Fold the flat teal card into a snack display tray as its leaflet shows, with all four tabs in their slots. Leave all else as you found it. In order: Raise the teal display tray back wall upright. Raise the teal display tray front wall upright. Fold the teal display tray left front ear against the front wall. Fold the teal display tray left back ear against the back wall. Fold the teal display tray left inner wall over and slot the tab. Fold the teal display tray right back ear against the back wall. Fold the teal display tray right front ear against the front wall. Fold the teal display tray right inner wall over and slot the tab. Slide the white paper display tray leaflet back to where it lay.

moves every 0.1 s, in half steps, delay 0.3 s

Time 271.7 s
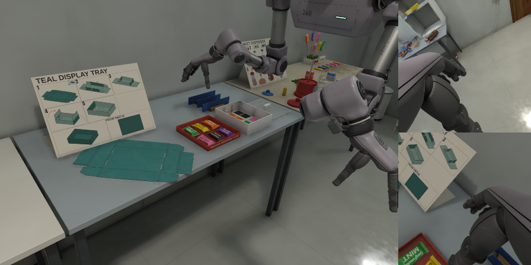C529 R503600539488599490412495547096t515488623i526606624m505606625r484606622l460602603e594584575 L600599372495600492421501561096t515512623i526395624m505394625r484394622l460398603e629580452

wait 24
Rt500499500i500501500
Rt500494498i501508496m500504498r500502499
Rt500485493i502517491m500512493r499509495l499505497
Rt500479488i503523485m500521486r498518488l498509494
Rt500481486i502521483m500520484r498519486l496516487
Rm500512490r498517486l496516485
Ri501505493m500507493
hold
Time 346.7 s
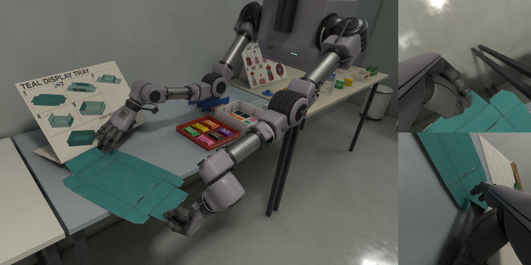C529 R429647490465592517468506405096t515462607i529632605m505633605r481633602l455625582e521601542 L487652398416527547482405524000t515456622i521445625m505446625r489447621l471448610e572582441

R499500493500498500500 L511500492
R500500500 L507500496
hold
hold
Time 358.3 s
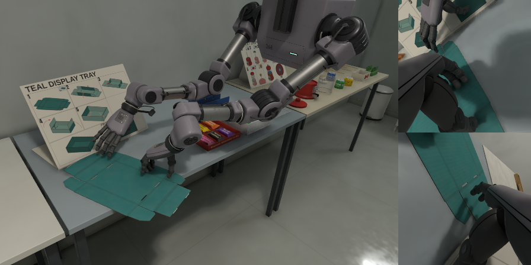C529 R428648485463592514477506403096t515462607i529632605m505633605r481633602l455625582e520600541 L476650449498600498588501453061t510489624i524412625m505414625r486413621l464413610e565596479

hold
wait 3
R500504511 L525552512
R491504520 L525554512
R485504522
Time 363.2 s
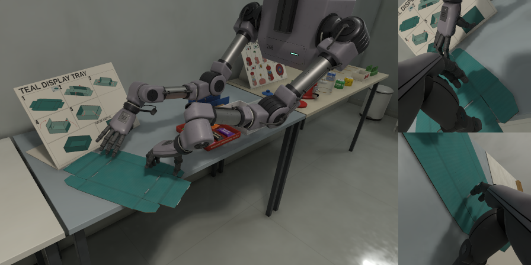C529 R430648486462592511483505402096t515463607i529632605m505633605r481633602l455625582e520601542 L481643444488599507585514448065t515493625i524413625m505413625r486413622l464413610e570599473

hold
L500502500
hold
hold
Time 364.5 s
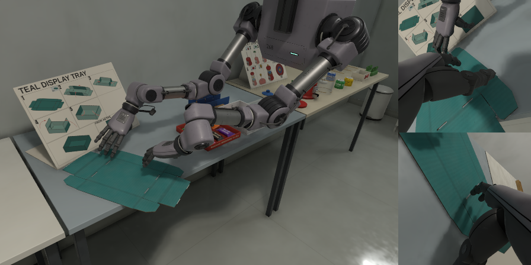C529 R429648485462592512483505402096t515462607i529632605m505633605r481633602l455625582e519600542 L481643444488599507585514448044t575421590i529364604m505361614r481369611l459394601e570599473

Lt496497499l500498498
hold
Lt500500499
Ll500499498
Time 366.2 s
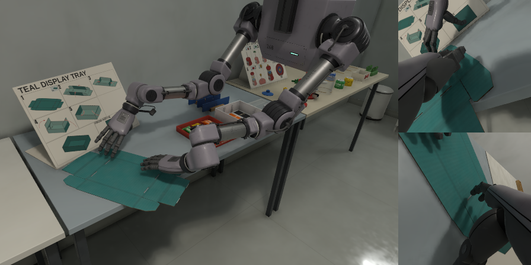C529 R429648485462592511483505402096t515462607i529632605m505633605r481633602l455625582e519600542 L484660447479597514581525447029t555396574i530357597m505347602r480355597l456378585e575603471

L506526503m500502502
Lm500503504
Lr500502503
Lm500505506
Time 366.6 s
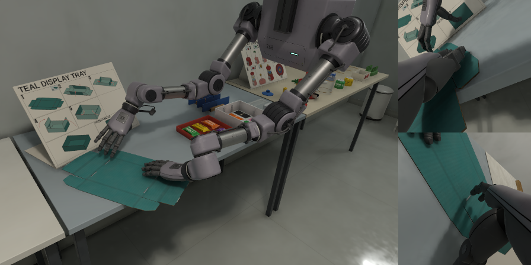C529 R429648485462592511483505402096t515462607i529632605m505633605r481633602l455625582e519599542 L484665447476596515580528447033t555396574i531354593m505343597r480353594l456378585e576603470

Li499504505m500507508r500503504
Li499505506m500508509r501504505
Lm500507508r501505506
Li499506507m500507508
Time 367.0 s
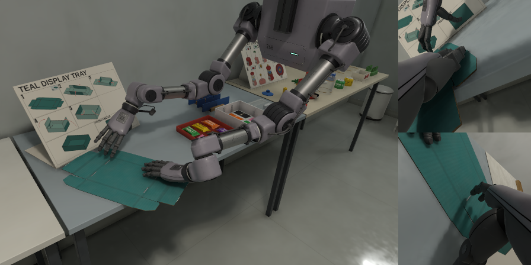C529 R429648485462592511483505402096t515462607i529632605m505633605r481633602l455625582e519600542 L484665447475596515580529447033t555396574i531354593m505343597r480352594l456378585e576603469

Lm500507508r501505506
Li499506507m500507508r501505506
Li499507508m500508509r501506506
hold
Lm500508509r501506506
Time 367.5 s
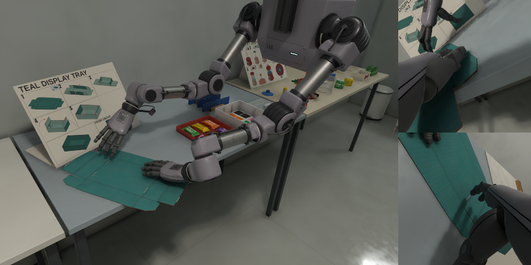C529 R429648485462592511483505402096t515462607i529632605m505633605r481633602l455625582e519599542 L483665447475596515580529447032t555396574i531355595m505344598r480354596l456378585e576603469

R504500501 L511520500i499507507m500508509
R506500503500502500500 L513528502495500486500i499507507m500509510r501506507
R507500504500504500500 L516534502493500484500
R506500506500506500500 L520540500492500483500m500511512r501506507
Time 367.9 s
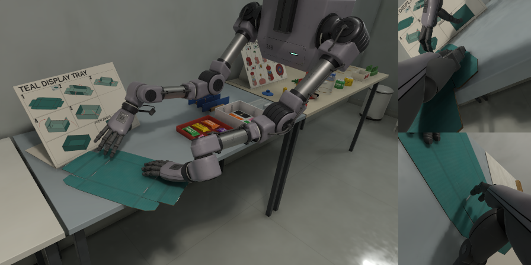C529 R429648485462592511483505402096t515462607i529632605m505633605r481633602l455625582e519600542 L483664447474595515580530447031t555396574i530356596m505345600r480355597l456378585e576603469

R505500509501506499500 L523542495490504481500i499508509r501507508
R507500507501504499500 L529542484492508480500i499510511r501508510
R507502504500504500500 L534542472492512480500t499499500i499511513r501509511
L537540464492516480500i498512514m500515516r501511512
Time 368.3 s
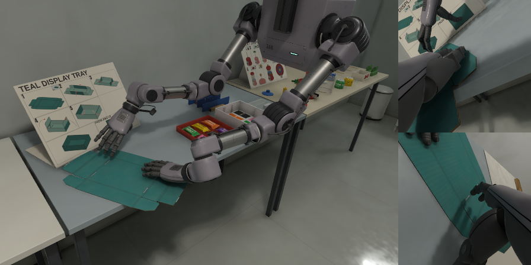C529 R429647485462592513480505402096t515462607i529632605m505633605r481633602l455625582e521600542 L483666447474596515579530446034t555396574i531354592m505342596r480352594l456378585e576603468

L539540463491516479500t501500500i498513515m500516517r501511512
R507502502 L537540467491516479500m500516518r501512512
L537538478491512479500t502501500i498515516r501512513e446412452
Li498516517m500517518l500501501e466446480
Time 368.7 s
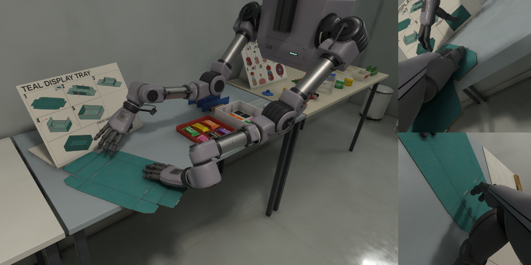C529 R429647486463592514477505403096t515462607i529632605m505633605r481633602l455625582e521601542 L485666441475595517573530439034t555396574i531352591m505342595r479352593l456378585e572595459

Lt501501500i498517518m500521521r501512513
L532538508i498517518m500522521r502514514
Li498518518m500522521r502514514l500501501
Lt499500500i498518518r502514514l500500501
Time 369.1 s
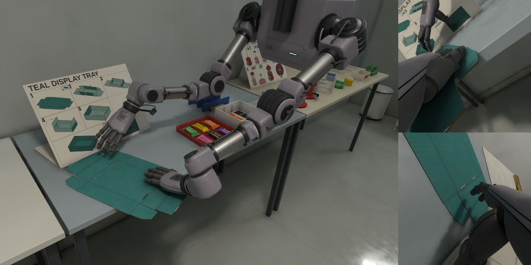C529 R429647486463592514477505403096t515462607i529632605m505633605r481633602l455625582e521601542 L486666436475595518570530435034t556396574i531353592m505342596r480352594l456378585e566584451

Lt499499500i498519518m500523521r502514514l500499500
R511504503 Lm500523521
R514504506 Li498519518m500524522r502515514
R514506506 Li498519518m500525522
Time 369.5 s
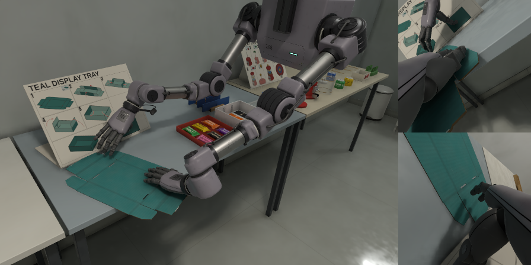C529 R429647486463592514477505403096t515462607i529632605m505633605r481633602l455625582e521601542 L486665436475595519569531435033t556397574i531354594m505344598r480354596l456378586e566584451

Li498519517r502515514
Lt501500500m500525522
Li498519517m500526522
R508504503 Lt501501500i498520517r502514514
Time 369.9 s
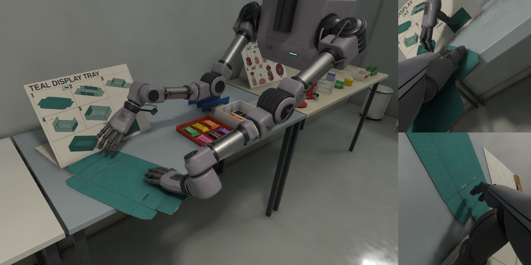C529 R430647487463592514477505403096t515462607i529632605m505633605r481633602l455625582e522602542 L485665436475595519569532435031t556396574i530355595m505345600r480355597l456378585e566584451

R500504508 Lm500526522
R488504517 Lt499500500m500527522
R483502519 Li498520517
R483504519 Lr502513512
R483506522 Lm500527522
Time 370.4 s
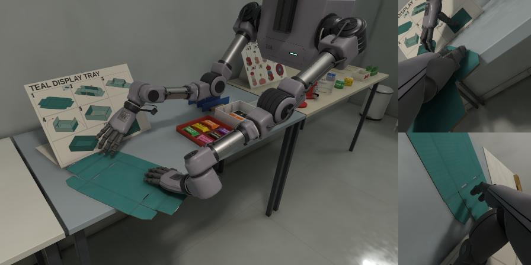C529 R429647487463592514477505403096t515462607i529632605m505633605r481633602l455625582e521601543 L485665436474595519569532435031t557397574i530356596m505345600r480356598l456378585e566584451

R484504521t498500499
R487508521t496500500 Li498520517
R491512522 Lm500527522
R495516521t495500499 Lr501512511
